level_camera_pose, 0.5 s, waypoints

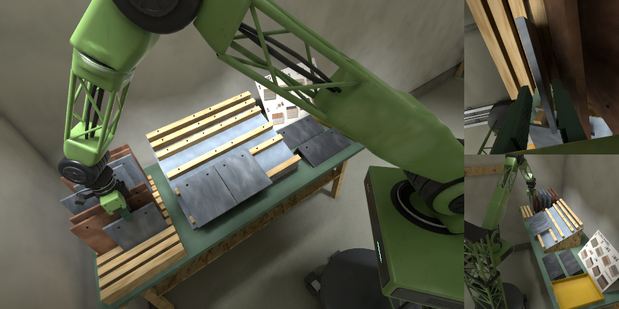R -423 564 406, 0 100 0, -52 0 86, 27. Camera 712, -10 65 75, 99 15 0
R394641352500600500448500586027

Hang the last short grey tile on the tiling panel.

R394647352500600500448500586027
